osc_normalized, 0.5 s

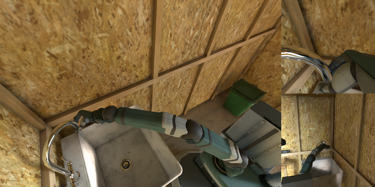R 720 -504 1097, 79 5 -61, 6 -100 0, 19, tips 15 27 125, 21 60 126, 4 61 126. Camera 565 -47 1704, -30 -59 -74, -87 49 -3

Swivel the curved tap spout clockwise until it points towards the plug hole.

[-0.259, 0.338, -0.003, -0.002, 0.005, 0.038, 1.00, 0.002, 0.040, -0.024, 0.000, -0.042, -0.019, 0.000, -0.014, -0.015]
